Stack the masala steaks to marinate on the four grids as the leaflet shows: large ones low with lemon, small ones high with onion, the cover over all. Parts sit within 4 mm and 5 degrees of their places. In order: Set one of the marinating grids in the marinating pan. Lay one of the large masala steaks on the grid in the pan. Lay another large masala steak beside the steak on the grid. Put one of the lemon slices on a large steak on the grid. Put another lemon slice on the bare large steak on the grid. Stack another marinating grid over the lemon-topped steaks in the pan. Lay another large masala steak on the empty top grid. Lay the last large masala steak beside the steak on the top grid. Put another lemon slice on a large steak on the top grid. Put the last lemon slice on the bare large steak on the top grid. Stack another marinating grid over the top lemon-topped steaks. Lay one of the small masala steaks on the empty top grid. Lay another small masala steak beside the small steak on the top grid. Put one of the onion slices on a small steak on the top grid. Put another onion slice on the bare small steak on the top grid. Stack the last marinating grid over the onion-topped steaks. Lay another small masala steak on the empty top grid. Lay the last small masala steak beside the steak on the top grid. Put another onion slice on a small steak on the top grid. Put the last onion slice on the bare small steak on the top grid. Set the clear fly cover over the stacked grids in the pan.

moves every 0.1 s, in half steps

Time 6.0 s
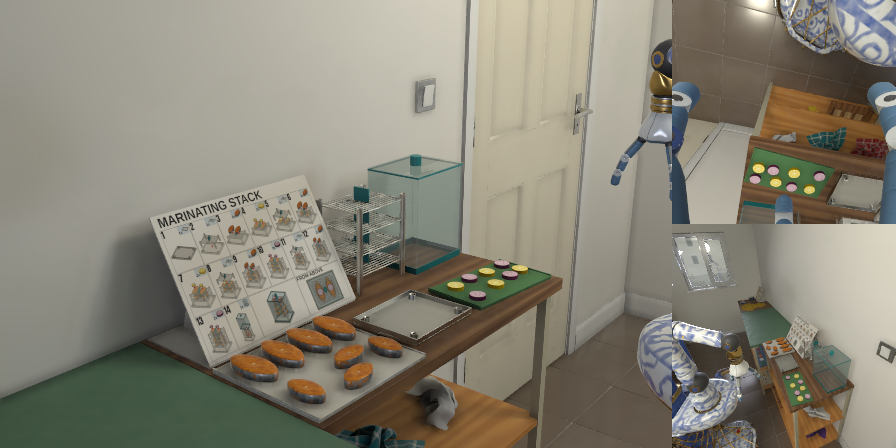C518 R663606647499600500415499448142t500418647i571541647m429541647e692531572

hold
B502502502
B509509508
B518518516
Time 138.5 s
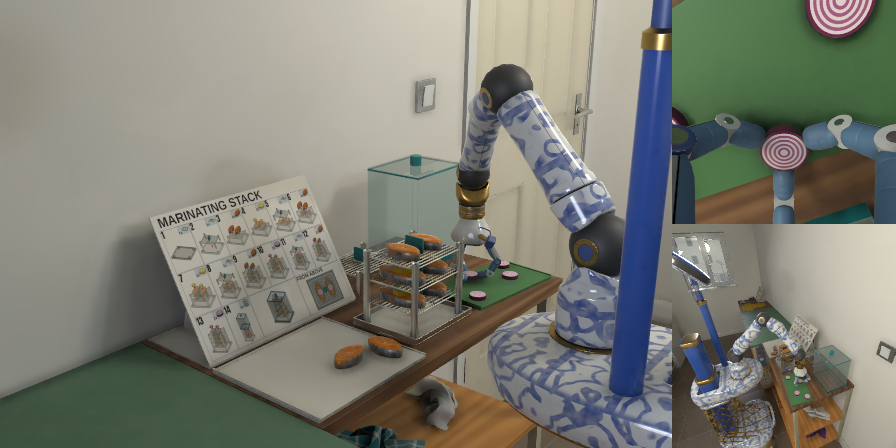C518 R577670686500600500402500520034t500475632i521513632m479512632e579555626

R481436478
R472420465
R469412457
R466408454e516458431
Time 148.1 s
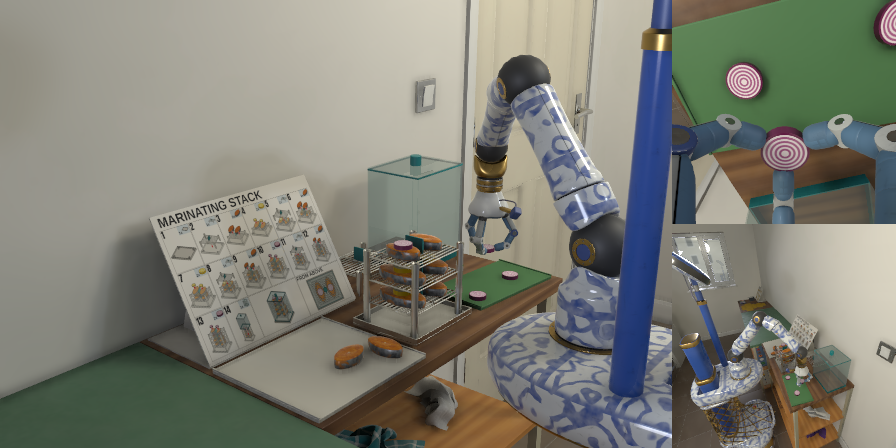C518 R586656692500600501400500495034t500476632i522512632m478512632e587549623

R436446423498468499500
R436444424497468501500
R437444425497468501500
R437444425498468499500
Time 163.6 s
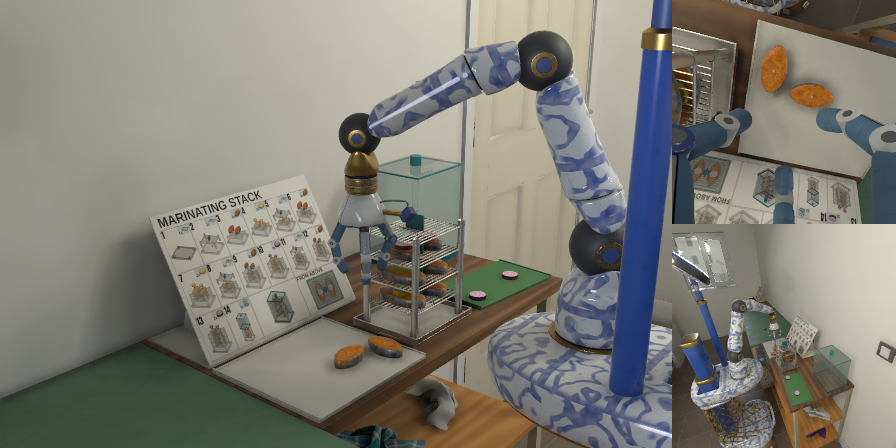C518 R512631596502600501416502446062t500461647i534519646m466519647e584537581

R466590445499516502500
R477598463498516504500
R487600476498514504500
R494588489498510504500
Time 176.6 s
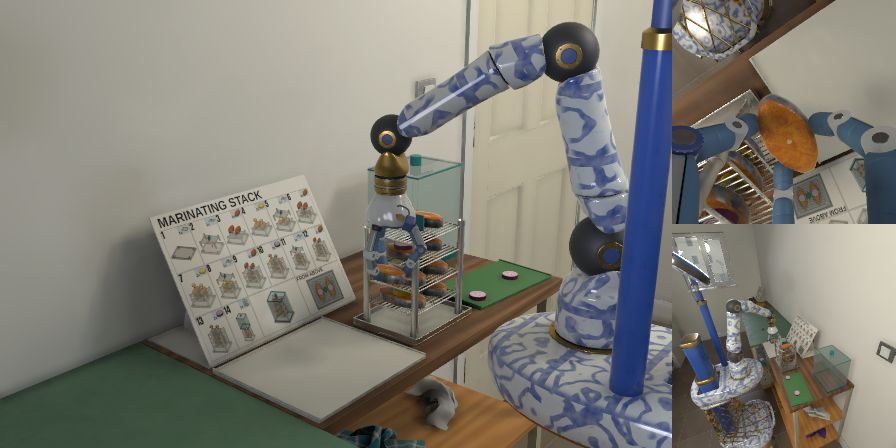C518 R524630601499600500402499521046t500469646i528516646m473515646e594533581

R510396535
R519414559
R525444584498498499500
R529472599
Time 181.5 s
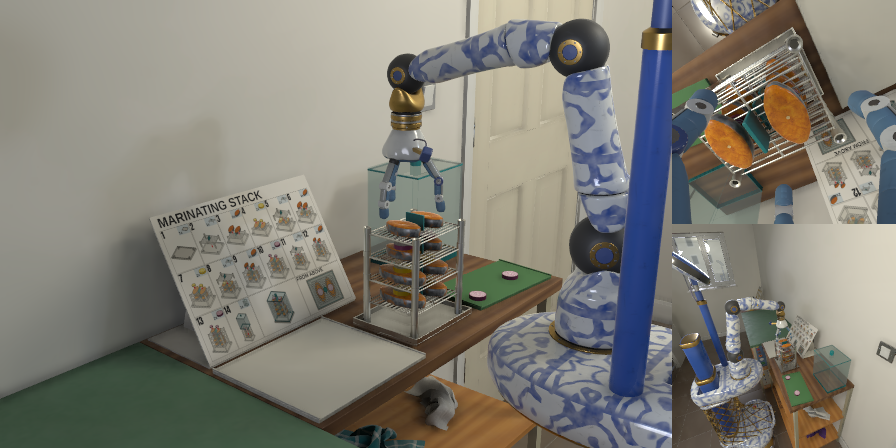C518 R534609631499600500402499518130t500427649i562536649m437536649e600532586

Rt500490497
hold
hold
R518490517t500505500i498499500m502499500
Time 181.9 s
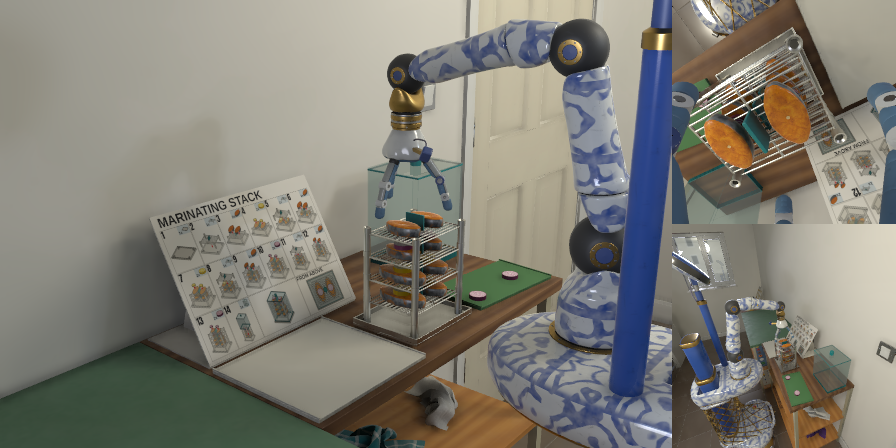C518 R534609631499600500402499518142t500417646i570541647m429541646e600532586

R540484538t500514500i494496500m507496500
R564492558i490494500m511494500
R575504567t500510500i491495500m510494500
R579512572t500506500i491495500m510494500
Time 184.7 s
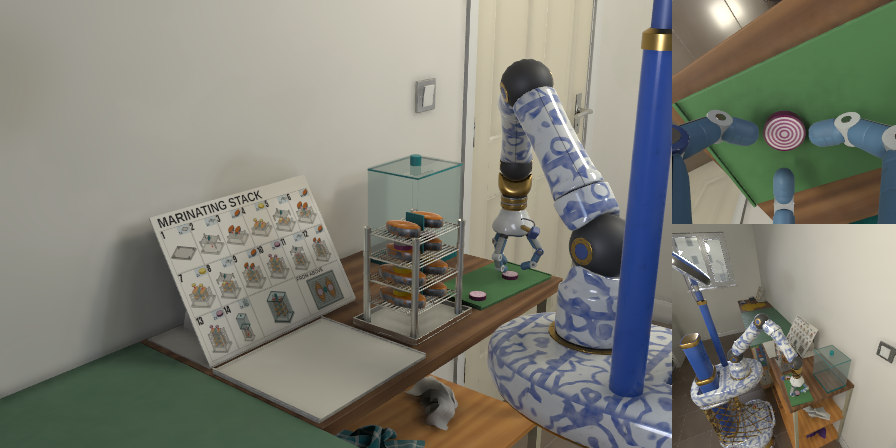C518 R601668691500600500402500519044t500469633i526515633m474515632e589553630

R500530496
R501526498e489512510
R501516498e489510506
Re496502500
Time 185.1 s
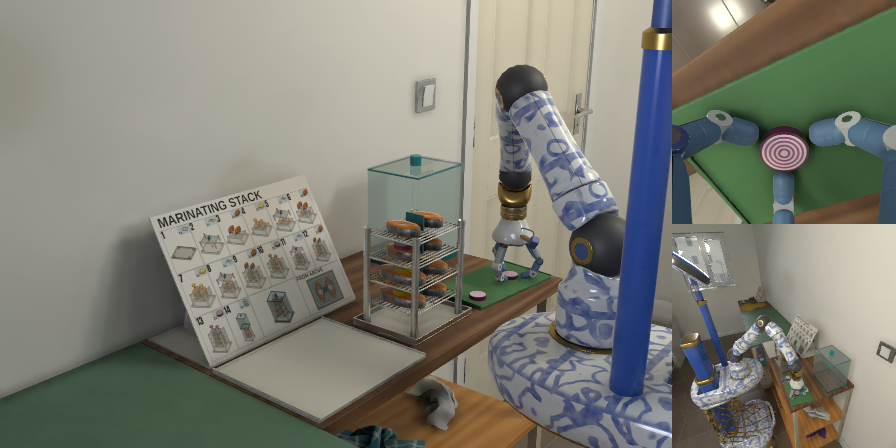C518 R601673690500600500402500519044t500470632i526515632m474514632e587556632

R500502500
Rt500499500i499500500
Rt500501500i496498499m503499499
Rt500502499i495497498m505498498
hold
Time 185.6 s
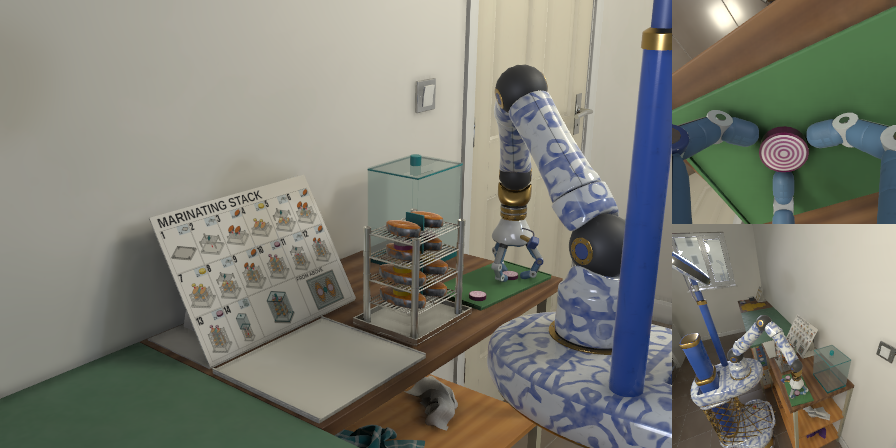C518 R601674690500600500402500519041t500470632i524514632m476514631e587556632

Rt500504499i496498499m505497499
R500498500
R498484499i497499500
R497464497t500502500m503499500
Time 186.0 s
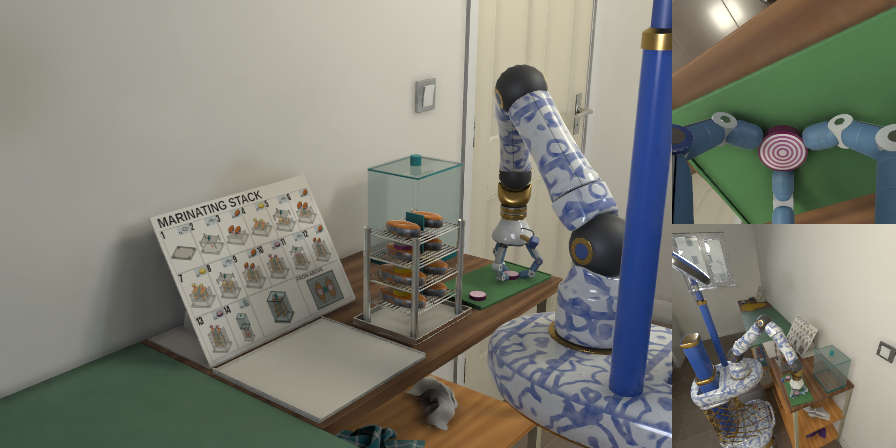C518 R601673690500600500402500519035t500473631i522512631m478512631e587555632

R486442487i497499499
R471426476
R462414467m503499499
R458406463499500497500
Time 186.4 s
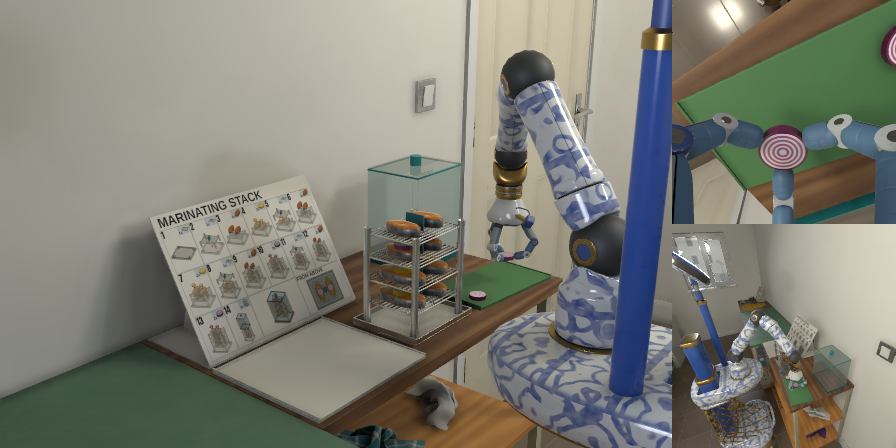C518 R596658686500600500402500519034t500474632i522512631m478512632e588547620

R456404462
R454404461
R455406460
R453408459
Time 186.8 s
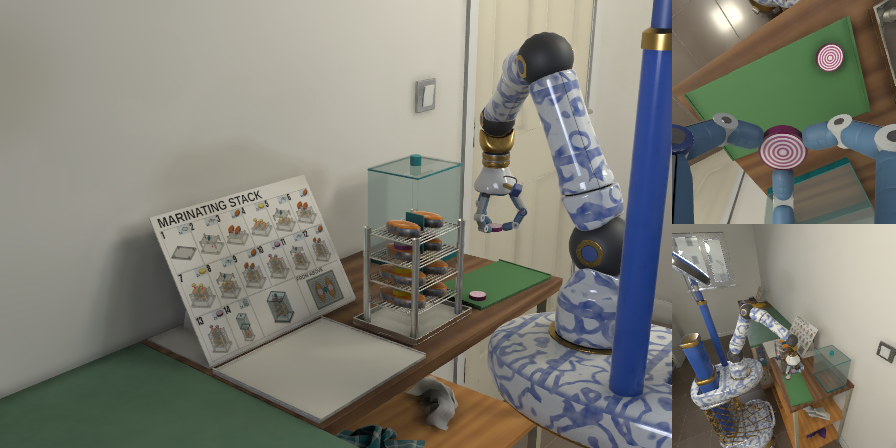C518 R587638678501600500402500519034t500474632i522512631m478512632e592538605

R446412454
R440418448
R434434441
R426446435500500500500
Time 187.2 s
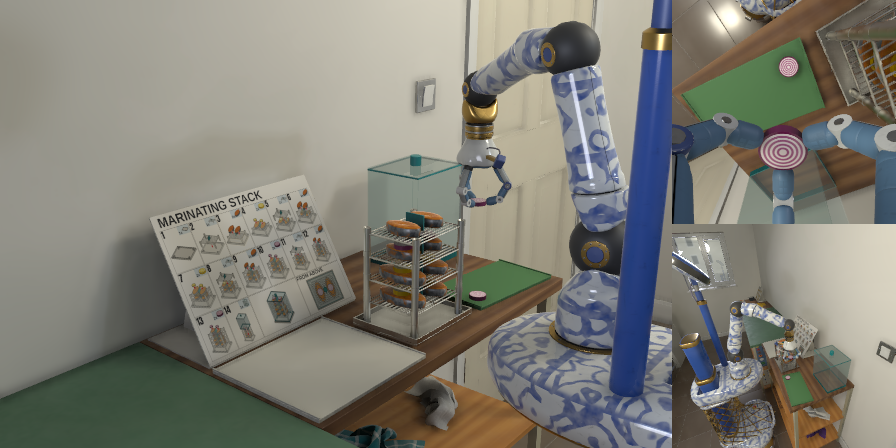C518 R574621667501600500402500519034t500474632i522512631m478512632e600534594

R422460431
R419472428
R417482427
R415486426
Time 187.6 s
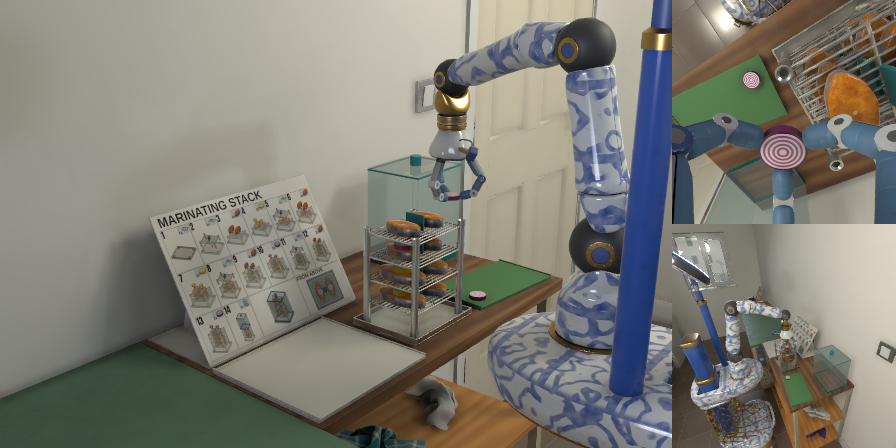C518 R557614652501600501402501519034t500474632i522512631m478512632e603532588

R416488424
R416490424m503499498
R421496428
R427506434
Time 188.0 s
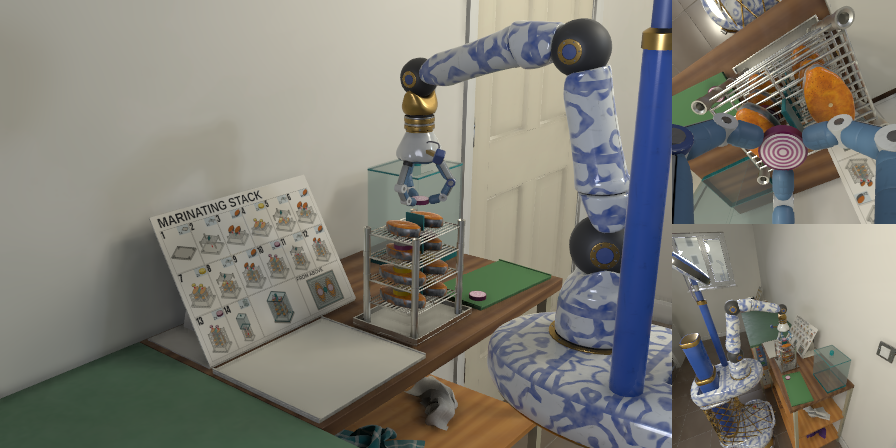C518 R539612636501600500402501519034t500474632i522512631m479512631e600532586

R452524456
R477536478
R493526492m503499499
hold
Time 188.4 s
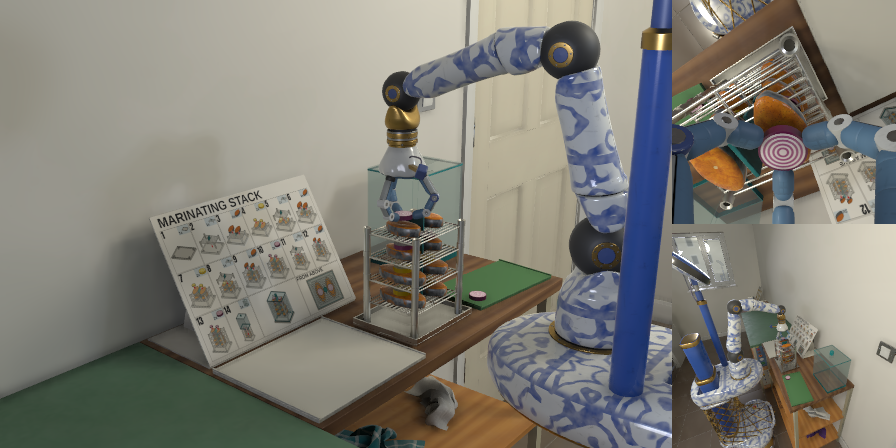C518 R532618630501600500402501519034t500474632i522512631m479512631e596533586

hold
hold
hold
hold
R500506500
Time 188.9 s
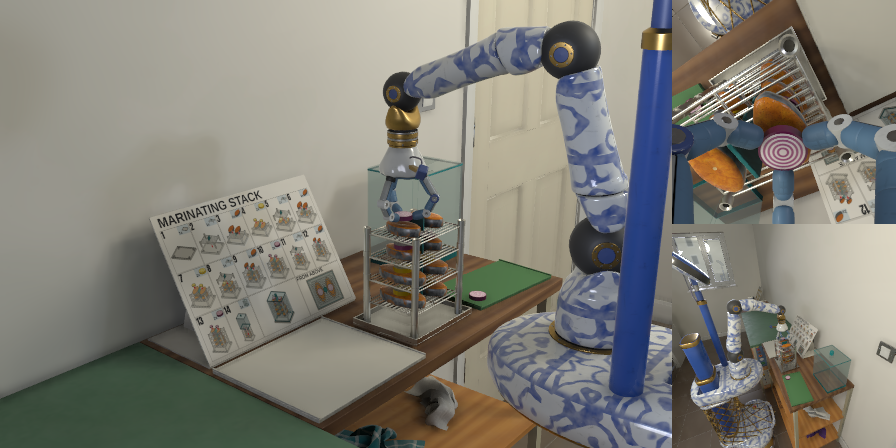C518 R532618630500600500402501519034t500474632i522512631m479512631e596533586

R500512500
R500514500
R500510500
R500506500
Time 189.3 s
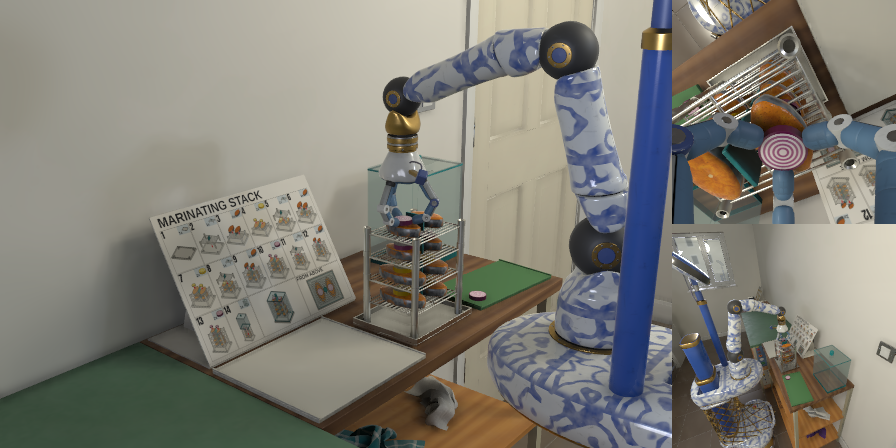C518 R532620630500600500402501519034t500474632i522512631m479512631e596533586

hold
hold
hold
Ri498500500m502500500
Rt500499500i499500500m501500500
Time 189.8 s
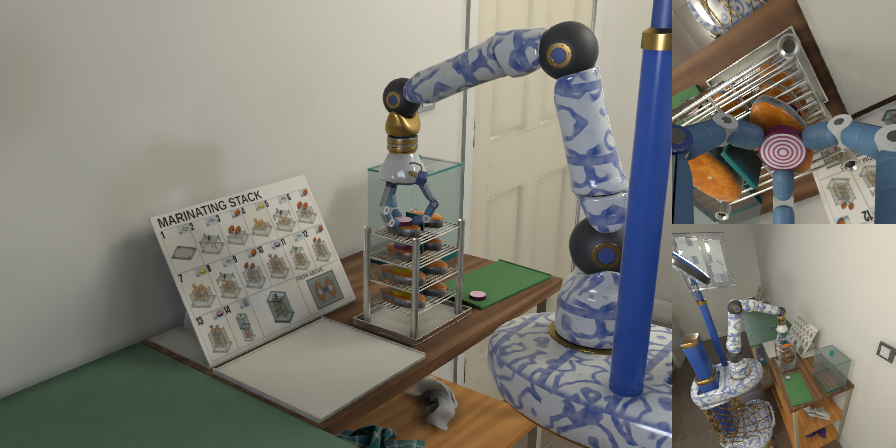C518 R532620630500600500402500519034t500474632i522512631m479512631e595533586

Ri501500500m499500500
Rt500498500i502501500m498501500
Rt500497500i502501500m498501500
Rt500497500i503502500m497502500
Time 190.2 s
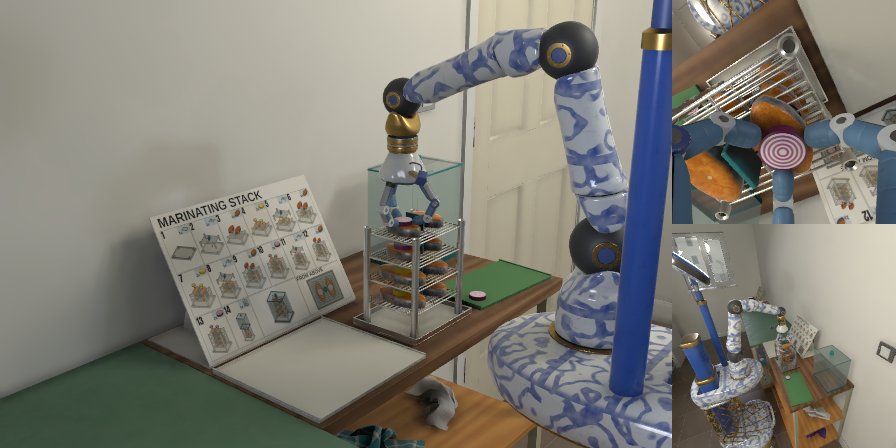C518 R532620630500600500402500519039t500471632i524513632m477513632e595533586

hold
hold
R502488501i501501500
R505464502
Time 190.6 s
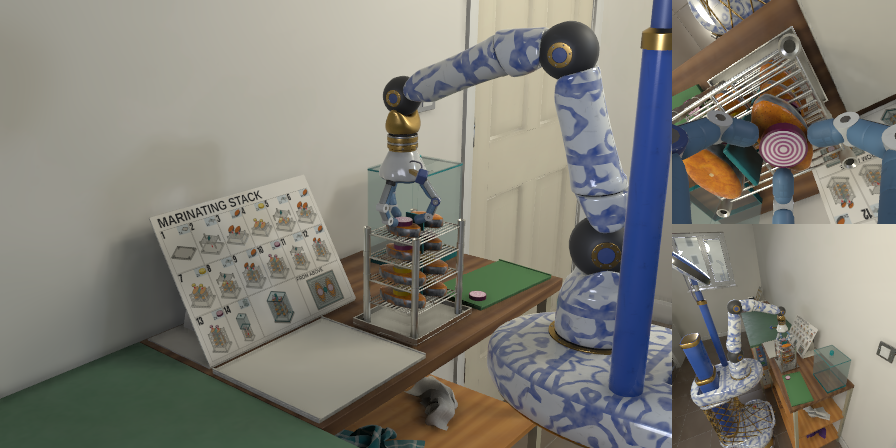C518 R533619630501600500402501519043t500470632i526514632m475514632e596533586

R525454518500496500500m499501500
R555462538500486500500t500500501i501501501m499501501
R578480555500480500500
R587496560500478500500
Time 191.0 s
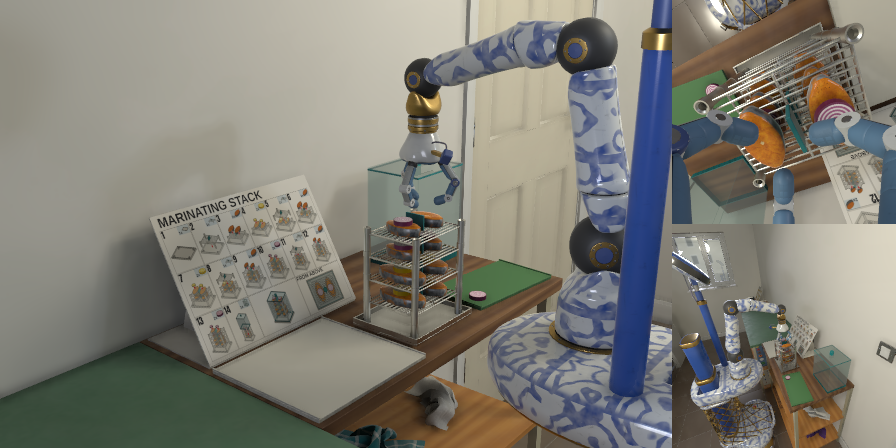C518 R545612639500600500400500509045t500469633i526515633m474515632e603532586

R590504563500478500500
R588508562501478498500
R590514563499478497500
R587524560499478497500
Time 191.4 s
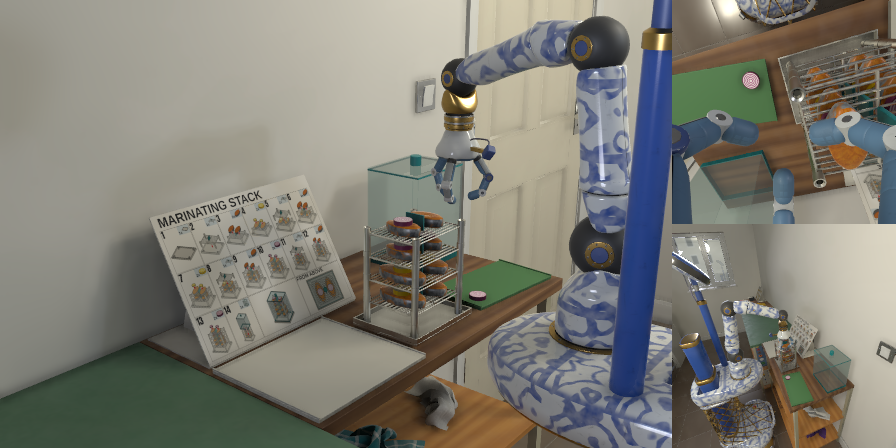C518 R564615652500600499400500492045t500469633i526515633m474515633e608532587

R579544554501478498500
R565566545502476501500
R547586532500476500500
R525600518501478498500e450512528
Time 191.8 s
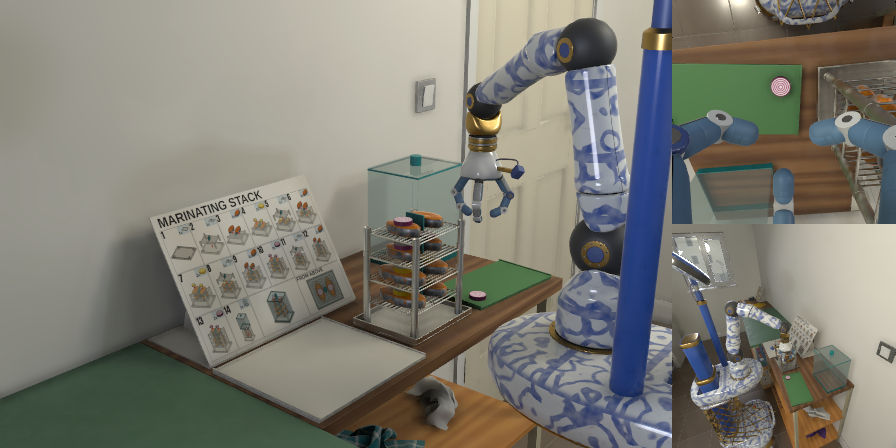C518 R577630660500600499403499475045t500469633i526515633m474515633e604532591

R510610507503478499500
R502608501502478501500
R503608499500478500500
R499608497502478501500
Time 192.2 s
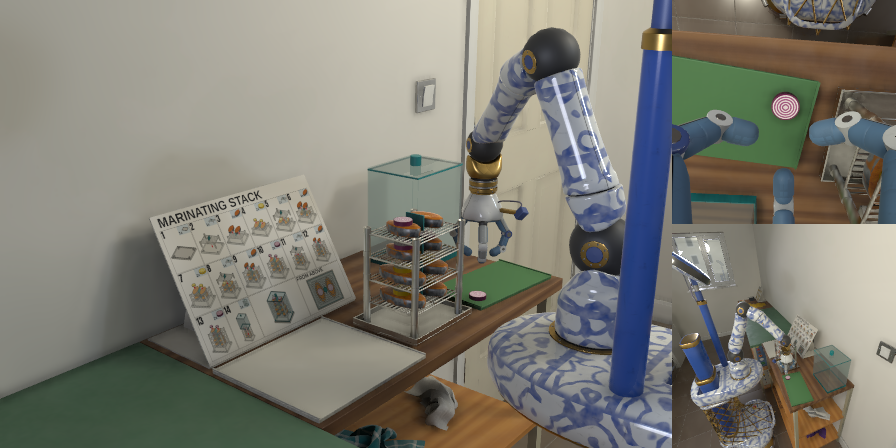C518 R578653661500600499409500460045t500469633i526515633m474515633e592537599

R497598497502482501500
R499580497502486501500
R500552500
R500524500
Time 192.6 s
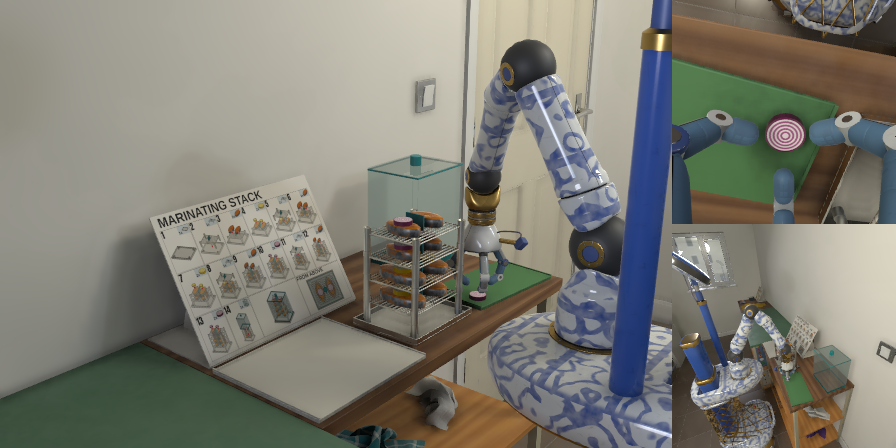C518 R578668661500600500412500452045t500469633i526515633m474515633e585542609

hold
R499498497500498500500
hold
R500500500500500500500
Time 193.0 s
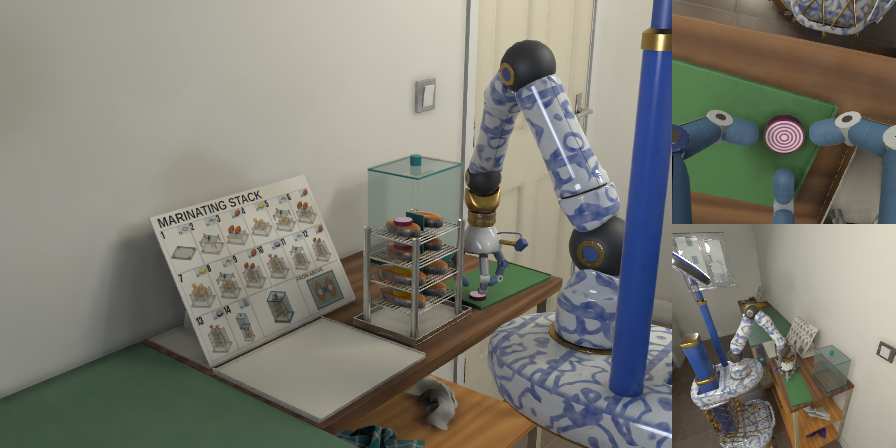C518 R578668660500600500413500451045t500469633i526515633m474515633e585543609

R500508500
R496520500
R496528500
R497528501
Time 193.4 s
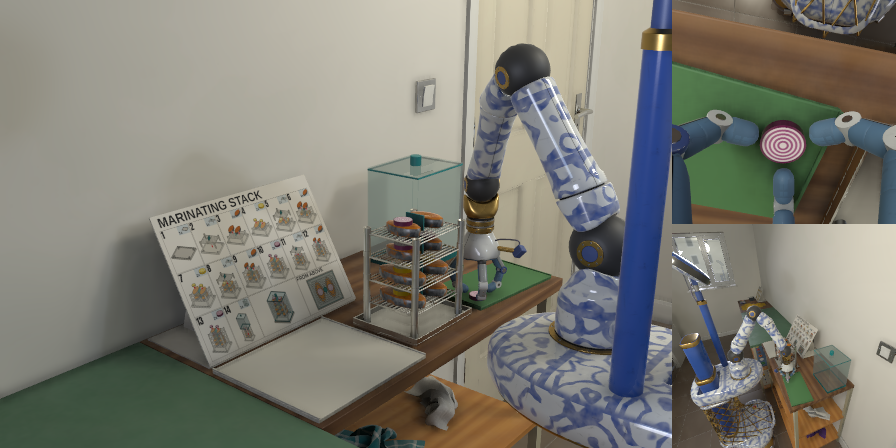C518 R577672660500600500412500452045t500469633i526515633m474515633e583544611

R500518500
hold
R501502498
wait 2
Rt500506500i496498500m504498500
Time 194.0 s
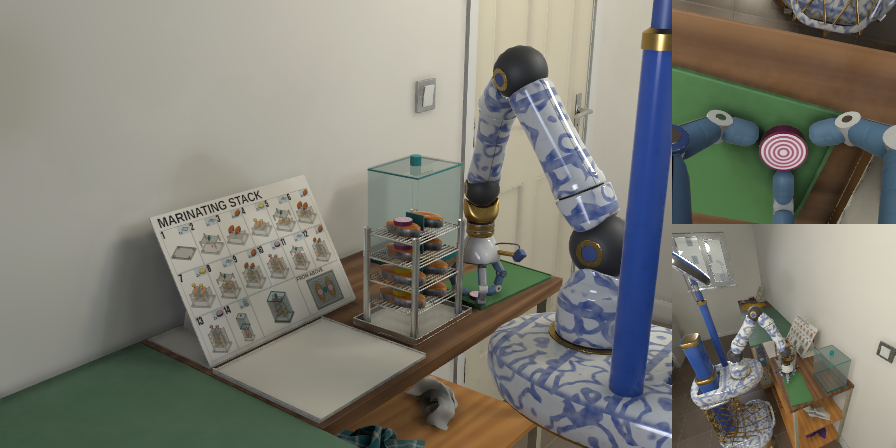C518 R577674661500600500412500452045t500469633i526515632m474515632e582545613

hold
Rt500506500i496498500
Rt500504500i496498500m504498500
Rt500503500i496498500m504498500
Rt500498500i500499500m501500500
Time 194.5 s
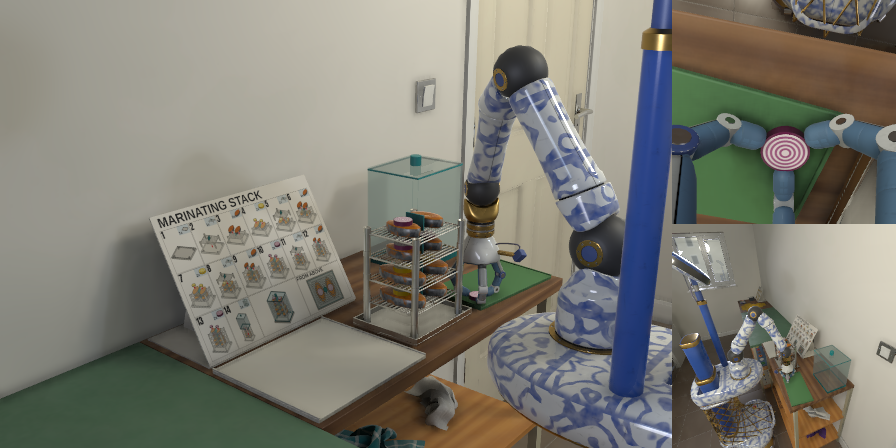C518 R577673660500600500412500452035t500476633i522513633m477513633e582545613

Rt500500498i497498498m503499498
Rt500501498i496498498m504498498
Rt500503498
Rt500503500
R500492500e497496492
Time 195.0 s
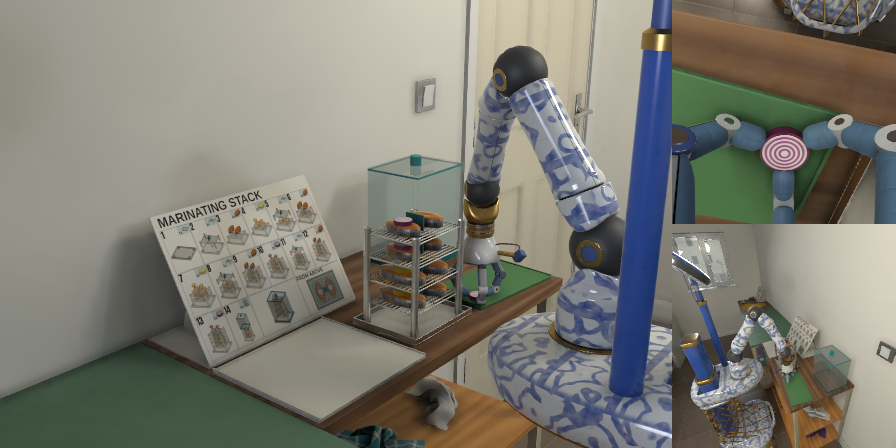C518 R577674660500600500412500452034t500476632i522512632m478512632e582545613

R500476500t500502500i496498499e502490481
R498454499500498500500e514480469
R496432498500496500500e526470457
R493414497500494500500
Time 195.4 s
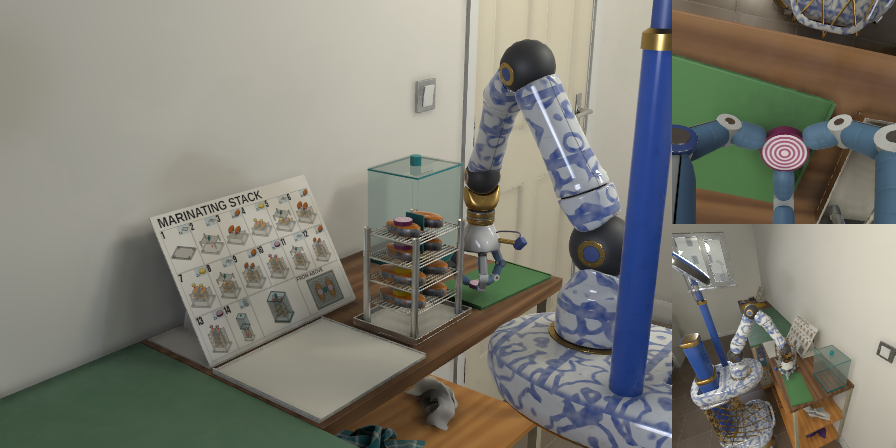C518 R577664660500600500413500451034t500476632i522512632m478512632e585541607

R491404496500492500500
R490398498500492500500
R490394498498492499500
R489394495498492499500
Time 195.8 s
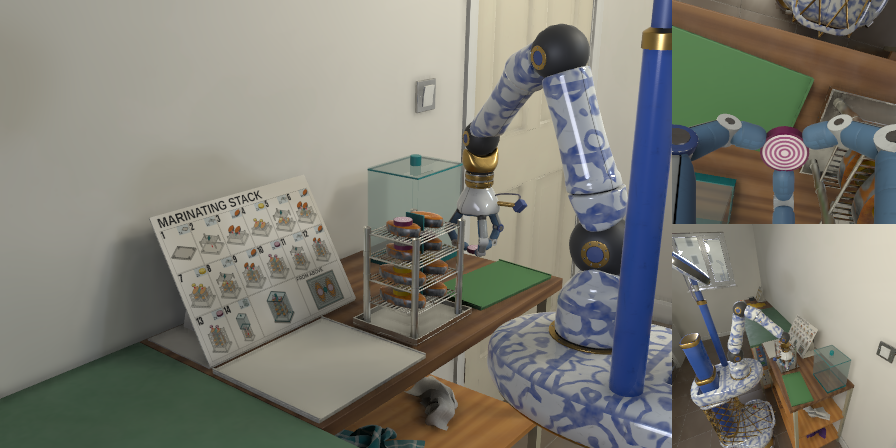C518 R575643659499600500416500446033t500476632i521512632m478512632e596535596

R484396493498492499500
R473402488498492499500
R456412480500492500500
R439428470500492500500
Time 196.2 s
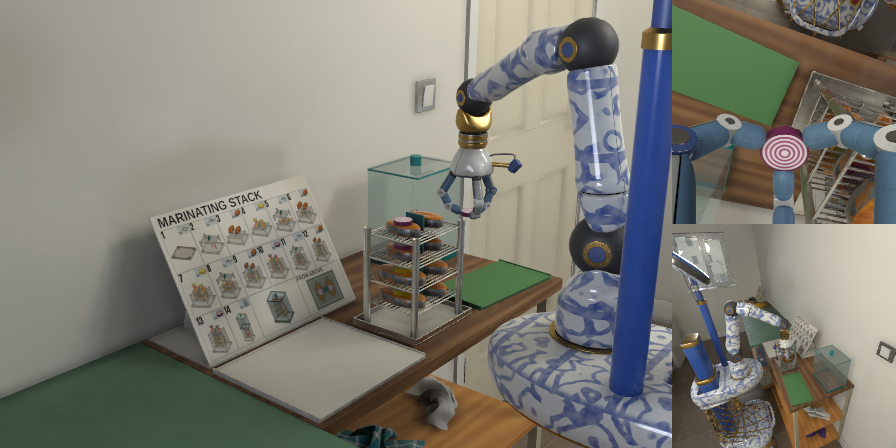C518 R569623657499600501419500441033t500476632i521512632m478512632e605532589

R424448459498490499500
R414468456498490499500
R414484456498492499500
R429500463500494500500
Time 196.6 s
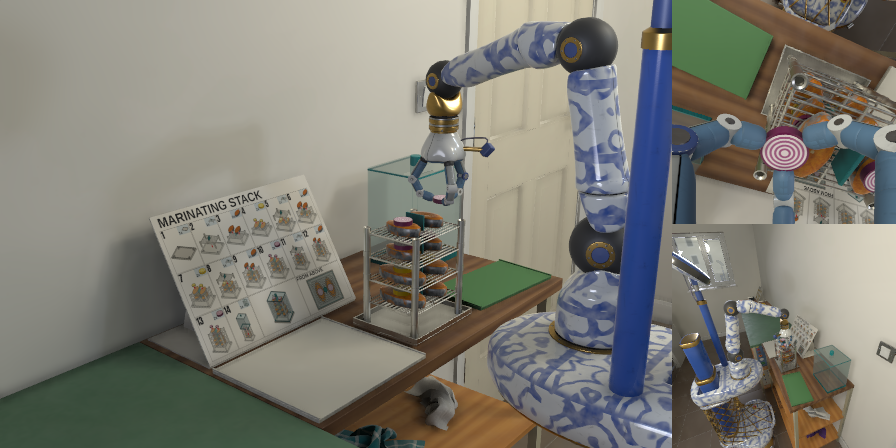C518 R552614648500600500423500436033t500476632i521512632m478512632e603532588

R454516475
R479518488
R493510497
hold
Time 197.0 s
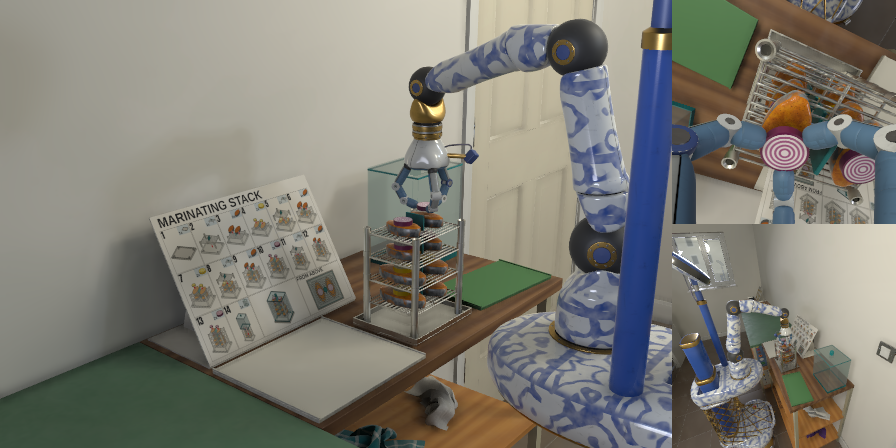C518 R546617645500600500424500435033t500476632i521512632m478512632e600533588

hold
hold
R502506501
R502514501
R502516501i497497498m503497499
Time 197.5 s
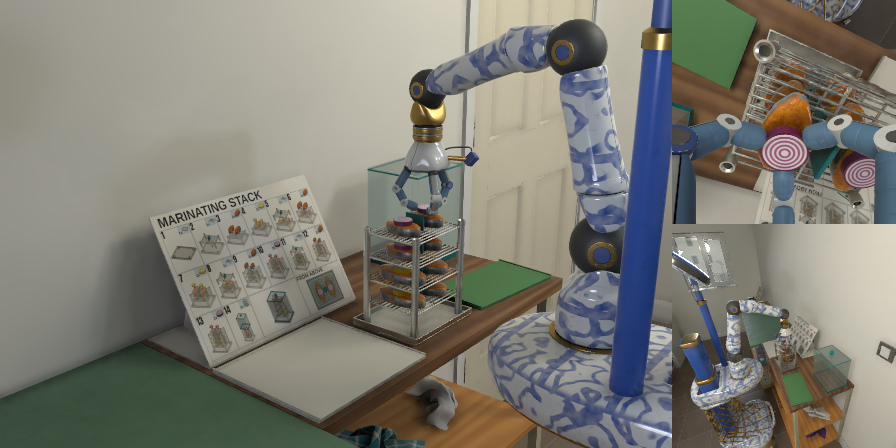C518 R546618644500600500424500435033t500476632i521512632m478512632e599533588

R500512500
hold
R500502500
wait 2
Rt500501499i498499499m501499499
Rt500500499i499500500m501500500
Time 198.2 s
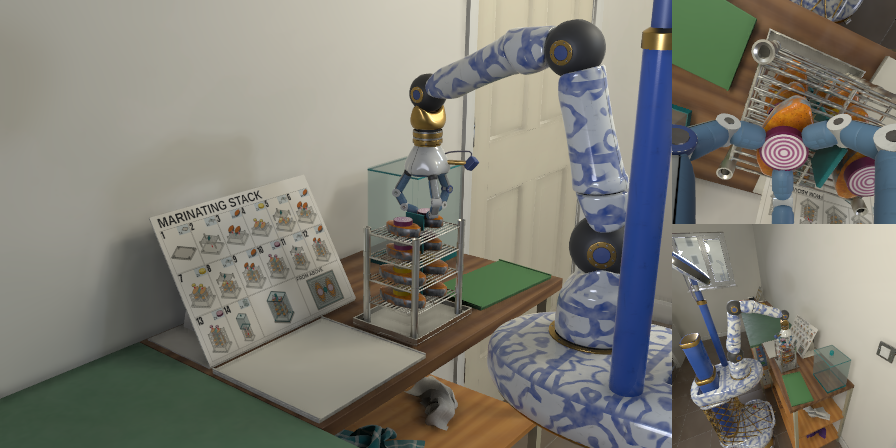C518 R546620645500600500424500435034t500475632i522512632m478511632e599533588

Rt500499500i501500500m499500500
Rt500498500i502501500m498501500
Rt500498500i503501500
Rt500497500i503502500m497502500
Rt500496500i504503500m496503500
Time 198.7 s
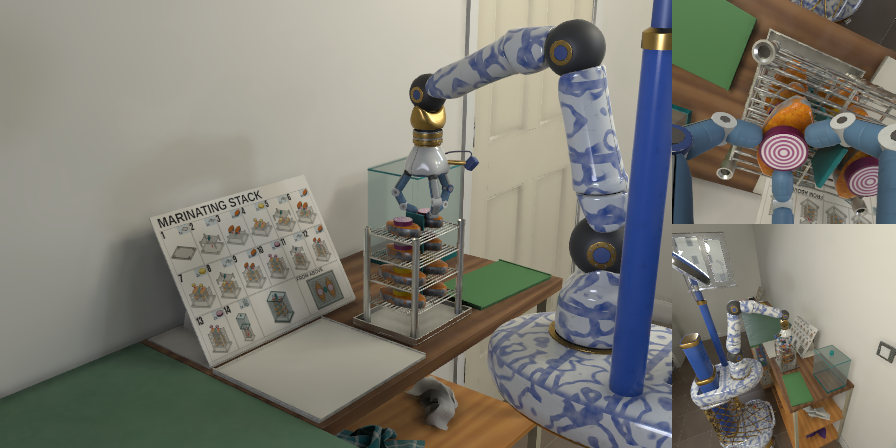C518 R546620645500600500424500435039t500472632i524513632m476513632e599533588

Ri504503500m495503500
Ri504502500
hold
R500488500m498501501
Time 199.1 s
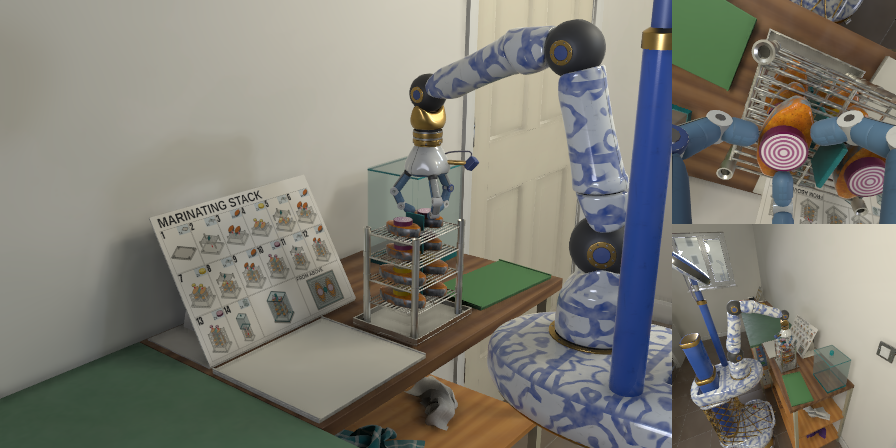C518 R546620645500600500424500435047t500469632i528515632m472515632e599533588

R500470500
R500454500i499500501m501500501
R500444500m502500500
R500456500
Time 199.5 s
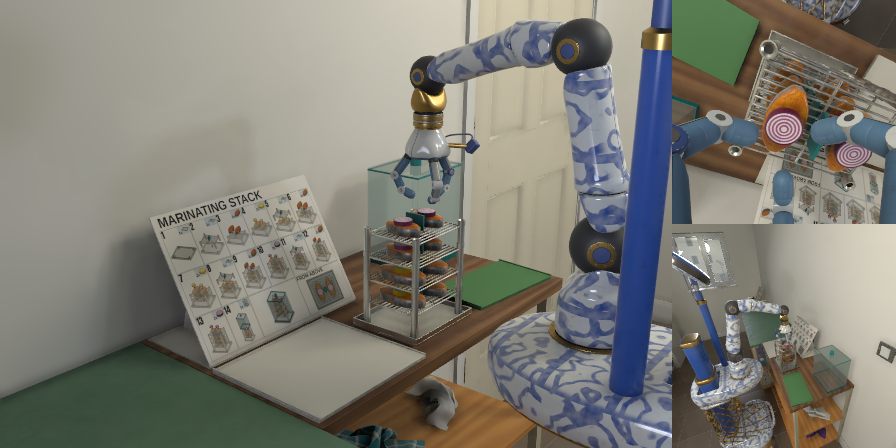C518 R546610645500600501424500435047t500469632i528515633m472515633e601532587

R500478500i499500500
hold
R500500500
hold
Rt500498502i501501502m499501502
Rt500487510i511506510m489506510
